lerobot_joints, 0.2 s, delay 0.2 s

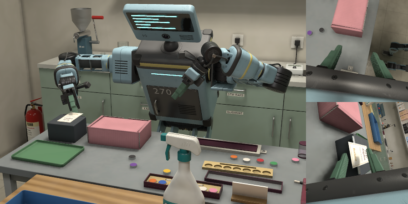R joints -55 90 78 126 90 -13 -83, 525 -307 967, 75 58 -33, 38 3 93, 44. L joints 127 52 -69 111 111 -76 -27, 488 140 1068, 16 -58 -80, -99 -5 -16, 69. Torso joints 344. Base. Camera 1910 566 1514, -89 -33 -31, -34 94 -1
{"right_j1.pos": -54.7, "right_j2.pos": 90.4, "right_j3.pos": 78.2, "right_j4.pos": 125.9, "right_j5.pos": 90.1, "right_j6.pos": -12.6, "right_j7.pos": -83.3, "right_grip.pos": 40, "left_j1.pos": 127.2, "left_j2.pos": 51.8, "left_j3.pos": -68.7, "left_j4.pos": 111.2, "left_j5.pos": 110.8, "left_j6.pos": -76.4, "left_j7.pos": -26.9, "left_grip.pos": 63, "t1.pos": 344.3, "forward.pos": 0.0, "left.pos": 0.0, "turn_left.pos": 0.0}

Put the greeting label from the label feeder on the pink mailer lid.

{"right_j1.pos": -54.7, "right_j2.pos": 90.5, "right_j3.pos": 78.2, "right_j4.pos": 125.7, "right_j5.pos": 90.0, "right_j6.pos": -12.6, "right_j7.pos": -83.1, "right_grip.pos": 4, "left_j1.pos": 127.2, "left_j2.pos": 51.8, "left_j3.pos": -68.7, "left_j4.pos": 111.2, "left_j5.pos": 110.8, "left_j6.pos": -76.4, "left_j7.pos": -26.9, "left_grip.pos": 63, "t1.pos": 344.4, "forward.pos": 0.2, "left.pos": 0.0, "turn_left.pos": 0.0}
